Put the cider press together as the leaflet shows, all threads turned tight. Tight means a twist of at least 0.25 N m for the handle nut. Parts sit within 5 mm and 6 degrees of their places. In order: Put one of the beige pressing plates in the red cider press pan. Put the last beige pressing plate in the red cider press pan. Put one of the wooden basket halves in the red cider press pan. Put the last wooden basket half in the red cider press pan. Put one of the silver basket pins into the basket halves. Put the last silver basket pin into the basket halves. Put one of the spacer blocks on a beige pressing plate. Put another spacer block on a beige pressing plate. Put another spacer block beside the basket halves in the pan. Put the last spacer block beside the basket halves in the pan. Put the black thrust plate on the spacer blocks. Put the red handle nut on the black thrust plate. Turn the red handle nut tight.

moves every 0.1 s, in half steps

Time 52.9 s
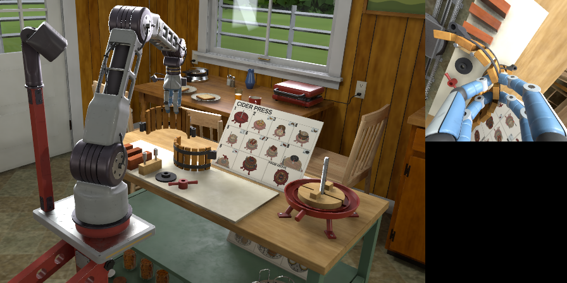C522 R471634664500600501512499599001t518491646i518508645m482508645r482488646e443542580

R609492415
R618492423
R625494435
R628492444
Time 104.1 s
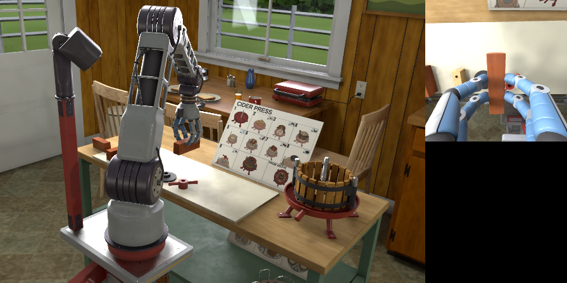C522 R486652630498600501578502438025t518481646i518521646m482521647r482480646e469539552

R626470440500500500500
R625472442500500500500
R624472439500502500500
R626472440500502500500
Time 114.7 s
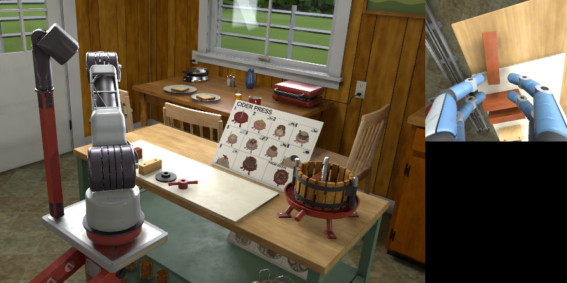C522 R393670691507599493579499561041t518471647i518528646m482529647r482472647e411584609

R460530529
R483514515
R492504505
hold
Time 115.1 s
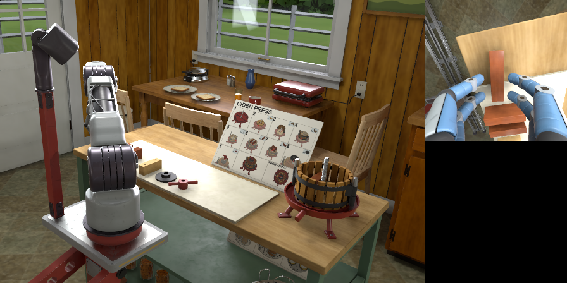C522 R386675697508599493576499565041t518471647i518528646m482529647r482472647e408594612

hold
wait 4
R503500499
hold
hold
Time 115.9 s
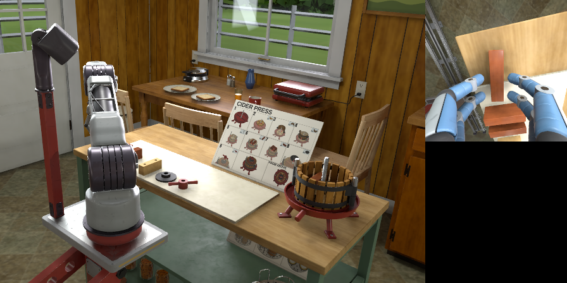C522 R386675697508599493576499565041t518471647i518528646m482529647r482472647e408594612

hold
R503518502
R505536503
R506542502
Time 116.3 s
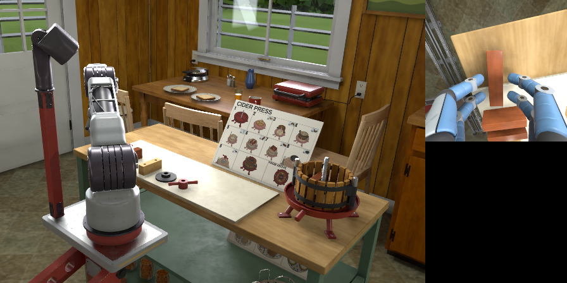C522 R387680697508599493576499565041t518471647i518528646m482529647r482472647e409595613

R502528501
R500516500
R500506500
hold
hold
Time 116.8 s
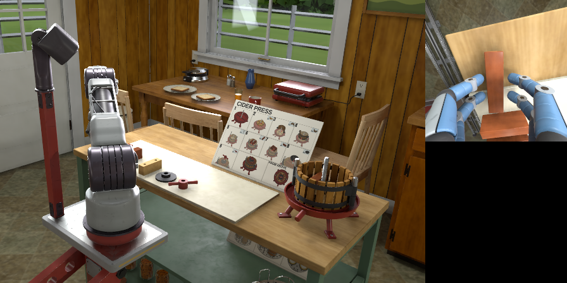C522 R387683697508599493576499565041t518471647i518528646m482529647r482472647e409597614

hold
R499500502t500504500i500497500m500495500r500504500
R496500502t500506500i500495500m500494500r500505500
Rt500506500m500494500r500505500
Rt500506500i500495500m500494500r500505500
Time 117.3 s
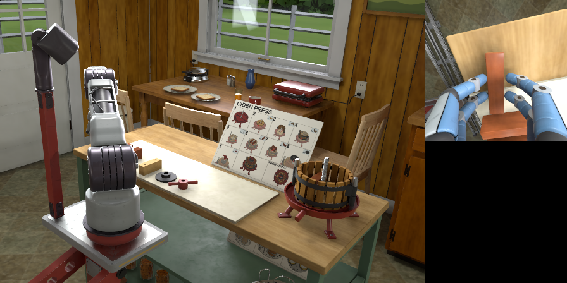C522 R386683697508599493576499565031t518477647i518524646m482523647r482476647e408597614

Rt500506500i500495500m500494500r500505500
Rt500501499m500499499r500505500
Rt500503499i500497499m500495498r500504499
Rt500508497i500491497m500488496r500510497
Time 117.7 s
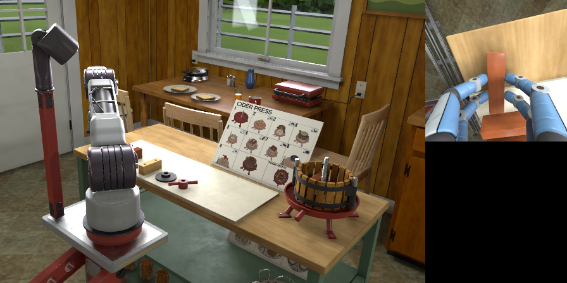C522 R386683697508599493576499565027t518479647i518522647m482522647r482479647e408597614

Rt500513496i500485495m500482494r500515494
Rt500513495i500483494m500481493r500517493
hold
Rr500516494
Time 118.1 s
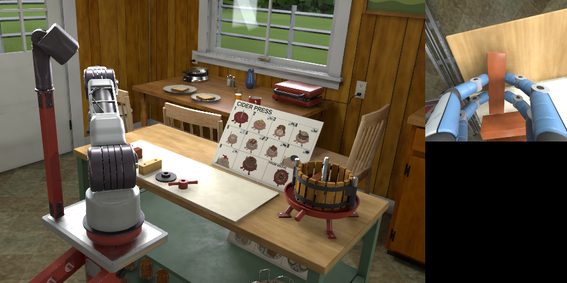C522 R386683697508599493576499565025t518481646i518521646m482521647r482480646e408597614

R500494500
R501470498
R508440495
R536420480500502500500
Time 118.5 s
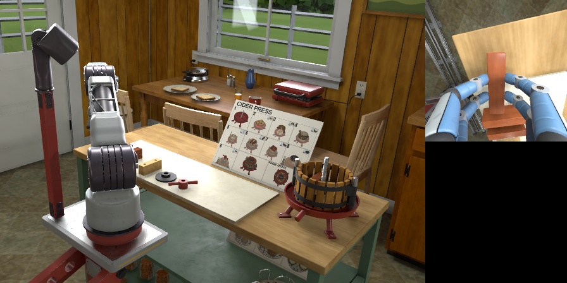C522 R387675697507600494576499565025t518481646i518521646m482521647r482480646e409594613

R570416461500506500500
R598426444500508500500
R611444433500510500500
R619460429500514500500
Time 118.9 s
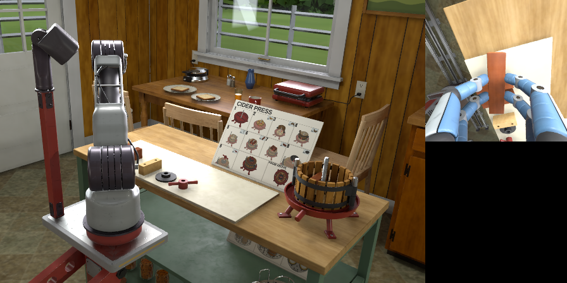C522 R408661685507600494580498560025t518481646i518521646m482521647r482480646e419571602

R621466430500520500500
R621472430500522500500
R622474428500524500500
R622474428501524498500
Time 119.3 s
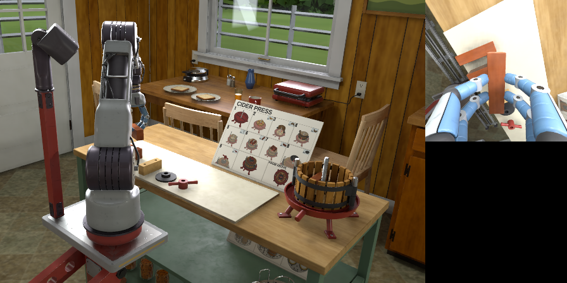C522 R429656671505600493587498549025t518481646i518521646m482521647r482480646e433554590

R622474431501526498500
R621474430503526499500
R622474428502526501500
R622474428500524500500
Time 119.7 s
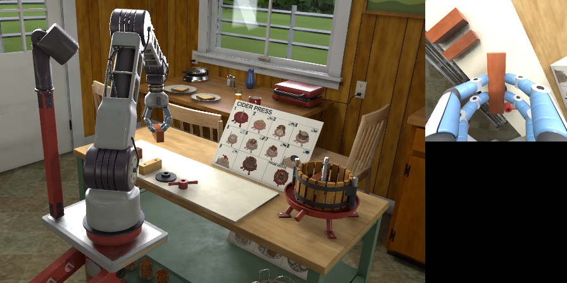C522 R458650655504600495596498529025t518481646i518521646m482521647r482480646e444544577

R623476429501524498500
R622474428501526498500
R622474428501526498500
R621474430501526498500
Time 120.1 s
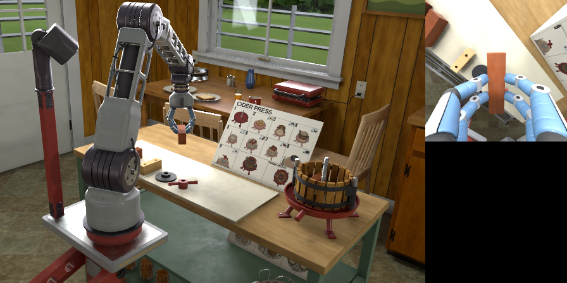C522 R483645639503600495599498512025t518481646i518521646m482521647r482480646e453538565

R622474431501524498500
R622474428499524497500
R622476428499526497500
R622474428501526498500
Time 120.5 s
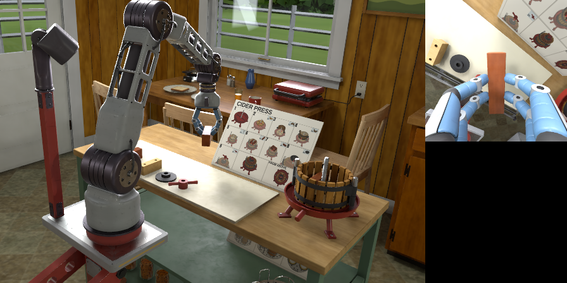C522 R507640624503600496600497493025t518481646i518521646m482521647r482480646e460535556

R623474429501524498500
R622474428501524498500
R621476430499526497500
R622474431500526496500
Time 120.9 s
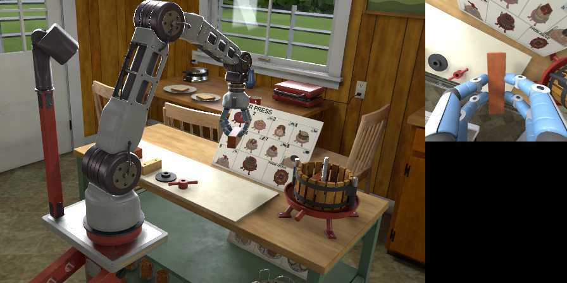C522 R533635609502600496597497475025t518481646i518521646m482521647r482480646e468535550

R621474430500524496500
R622474428501524498500
R622476428501526498500
R622476428499526497500
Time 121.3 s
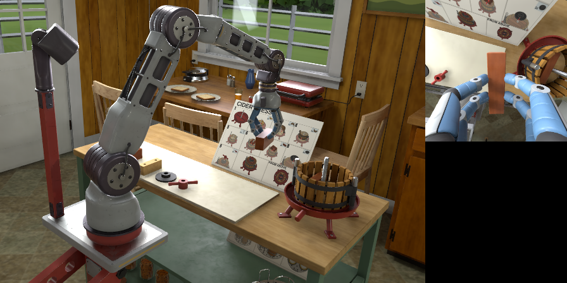C522 R558630594503600497591496458025t518481646i518521646m482521647r482480646e479538547

R621474430499524497500
R621476430499524497500
R622476428502524497500
R622478428501520498500
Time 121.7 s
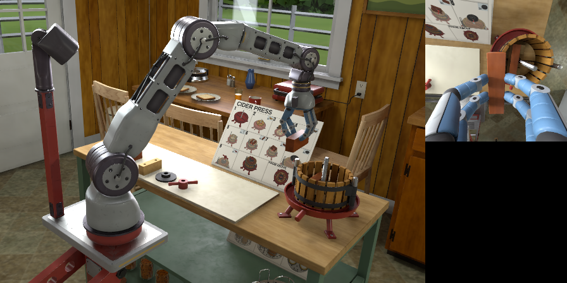C522 R580625581504600497583495445025t518481646i518521646m482521647r482480646e493545544

R622482428499516497500
R620490432499512497500
R614500437499510497500
R586524455
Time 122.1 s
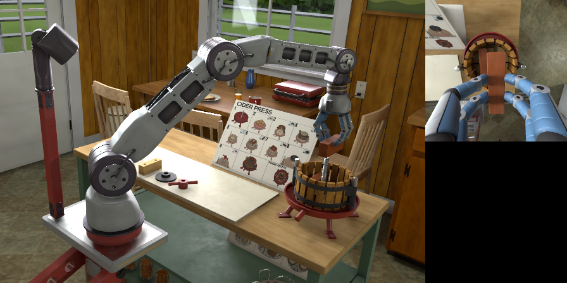C522 R604623567504600497577495437025t518481646i518521646m482521647r482480646e511558541

R550542477
R515544498501502498500
R496538510
R489522510t500511496i500482493
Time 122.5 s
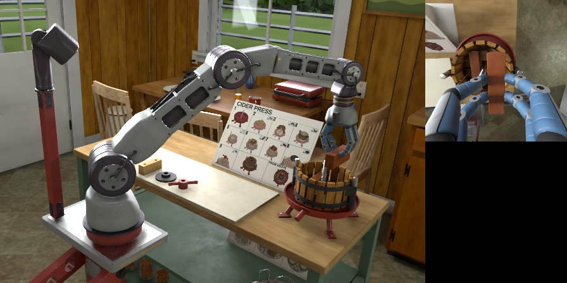C522 R609632565504600497576495436025t518481646i518521646m482521647r482480646e516563541

hold
hold
R500500500
hold
hold
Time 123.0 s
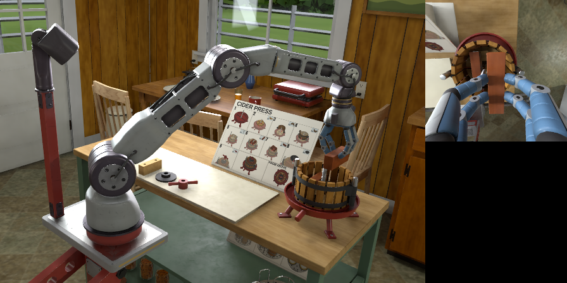C522 R609633565504600497576495436025t518481646i518521646m482520647r482480646e516562541

hold
R496510502498496499500
R493522503498494499500
R496532502
R500540500
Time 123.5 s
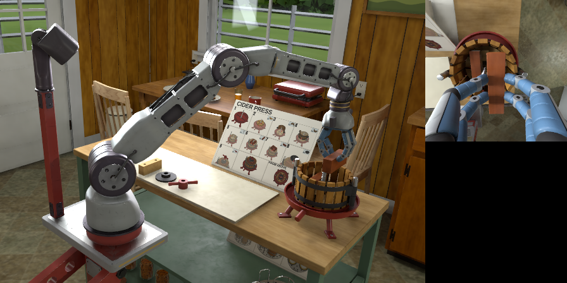C522 R608637565505600496578494438025t518481646i518521646m482520647r482480646e515562541

R500554500
R500564500
R500572500
R500572500
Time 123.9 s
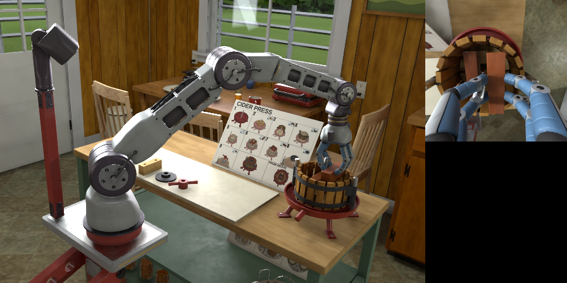C522 R608649565505600496578494438025t518481646i518521646m482520647r482480646e517564542

R500562500501500498500
R499550502
R499534502
R499522502
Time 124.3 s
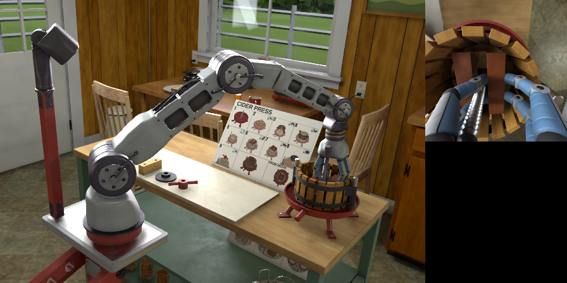C522 R608660566505600497578494438025t518481646i518521646m482520647r482480646e519567543

R498508499
R500504500
hold
hold
hold
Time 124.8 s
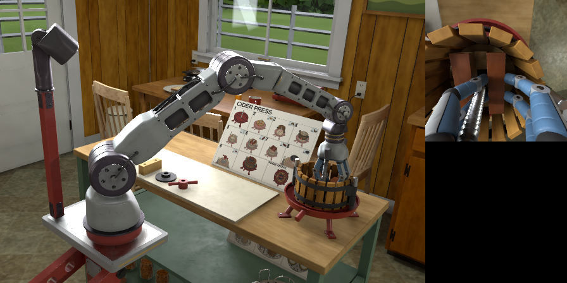C522 R608662566505600497578494438025t518480646i518521646m482521647r482480646e519567543

R500498500t500506498i500491497m500491497r500508497
Rt500501500i500499500m500499500r500501500
Rt500499500i500501500m500501500r500499500
R500498500
Rt500499500i500501500m500501500
Rr500499500
R500496500t500498500i500502500m500502500r500498500
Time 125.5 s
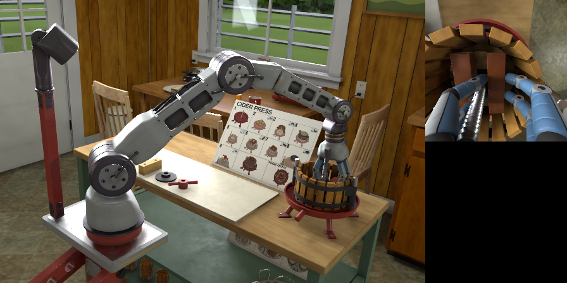C522 R608661566505600497578494438030t518478647i518524646m482523647r482477647e519567543

R500472500m500503500
R500442500
R498406499t500499500
R497388501i500499500m500500499
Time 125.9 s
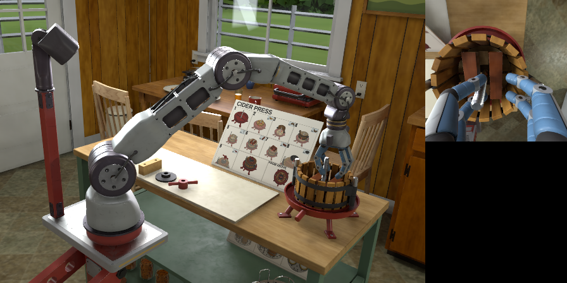C522 R608651566506600497578494438033t518476647i518525646m482525647r482476647e517564542

R491392504t500499500
R481418511
R447450528
R410480547
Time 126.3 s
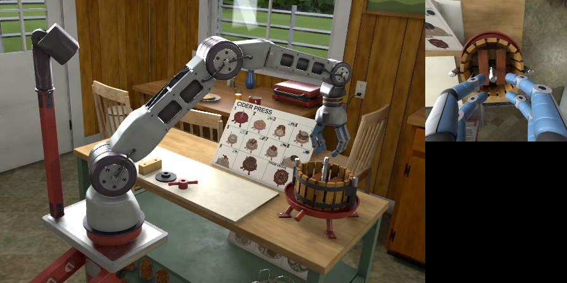C522 R603633568506600497578494438033t518475647i518524646m482525646r482476647e510557542

R387504558501500503500
R383518561i500501500
R382524562
R379524563r500499500
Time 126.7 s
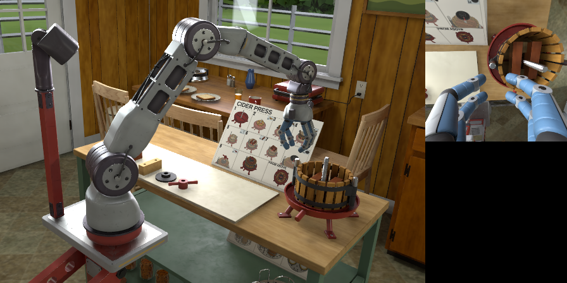C522 R577636583505600497578494438033t518475647i518525646m482525646r482476647e494546545

R380526561
R380526561502500504500
R382526562
R382526562
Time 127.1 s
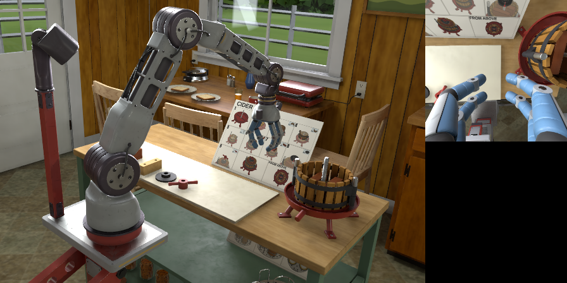C522 R552641596504600497578495438034t518475647i518525646m482525646r482475647e481539547

R382526562
R383526561
R383526561502500504500
R380526561
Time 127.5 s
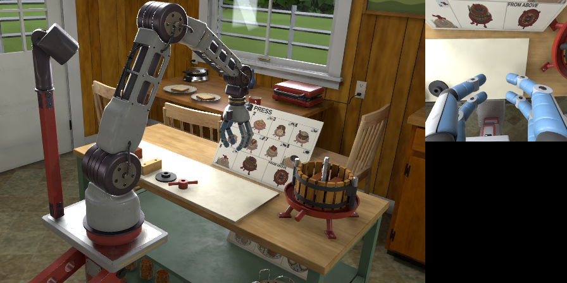C522 R531646607504600498578496438034t518475647i518525646m482525646r482475647e470536550

R380526561
R382526562
R382528562501502503500
R380526561
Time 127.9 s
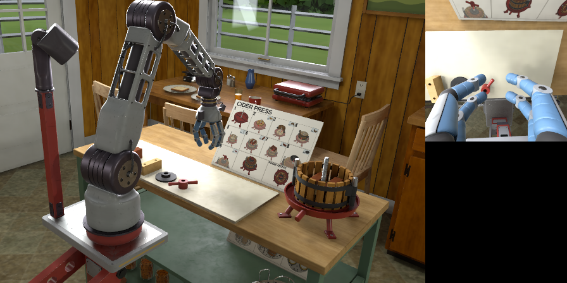C522 R506652620503600498578496437034t518475647i518525646m482525646r482475647e462536555

R380526561502500504500
R382526562
R383526561
R382526562
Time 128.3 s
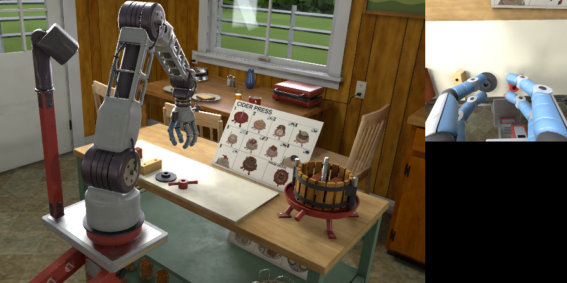C522 R482657633502600499578497437034t518475647i518525646m482525646r482475647e454537563

R380526561502500504500
R380526561
R382526562
R382526562
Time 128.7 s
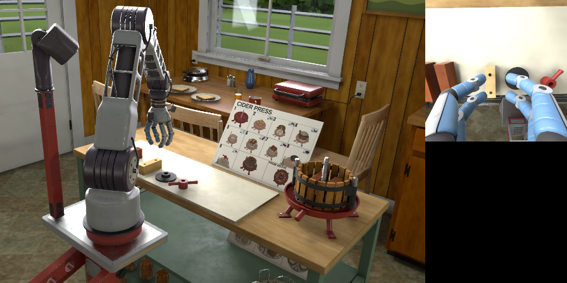C522 R454663648501600499578499437034t518475647i518525646m482525646r482475647e446541573

R383526561
R384528559502500504500
R392536557
R407540552
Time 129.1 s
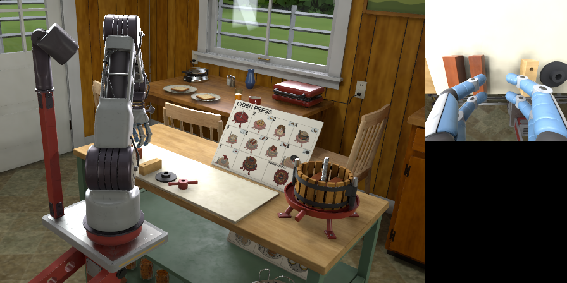C522 R431670660500600500578500437034t518475647i518525646m482525646r482475647e436549583

R437538538
R464530522
R486518510
R495506504
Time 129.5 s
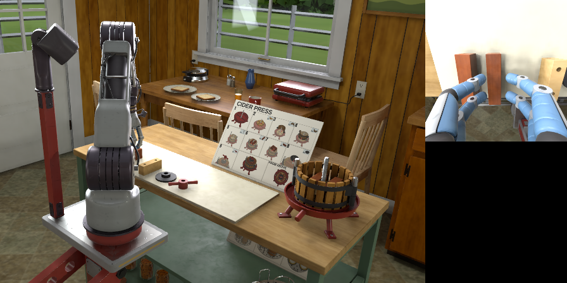C522 R424675665500600500578500437034t518475647i518525646m482525646r482475647e431554590

hold
R500500500
hold
hold
hold
